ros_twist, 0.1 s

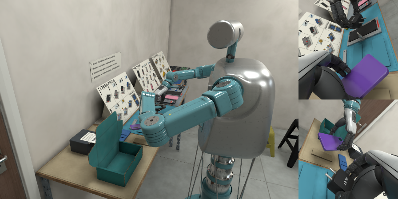R 437 -140 145, 10 18 -98, 49 85 21, 37, tips 15 21 124, 21 73 125, 4 73 125. L 446 66 120, -2 4 -100, -55 84 4, 64, tips 16 -8 125, 21 -86 126, 4 -88 126. Base. Camera 114 1012 702, 29 -87 -39, -95 -32 3

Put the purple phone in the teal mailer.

right_twist: {linear: {x: 0.000, y: 0.000, z: 0.000}, angular: {x: 0.00, y: 0.00, z: 0.00}}
right_gripper: {position: 0.022}
right_thumb: {thumb_x: -0.010, thumb_y: 0.006, thumb_z: 0.001}
right_index: {index_x: 0.000, index_y: 0.000, index_z: 0.000}
right_middle: {middle_x: 0.000, middle_y: 0.000, middle_z: 0.000}
left_twist: {linear: {x: -0.008, y: 0.014, z: 0.012}, angular: {x: -0.04, y: -0.03, z: 0.79}}
left_gripper: {position: 0.048}
left_thumb: {thumb_x: 0.000, thumb_y: 0.000, thumb_z: 0.000}
left_index: {index_x: 0.000, index_y: 0.000, index_z: 0.000}
left_middle: {middle_x: 0.000, middle_y: 0.000, middle_z: 0.000}
cmd_vel: {linear: {x: 0.000, y: 0.000}, angular: {z: 0.00}}
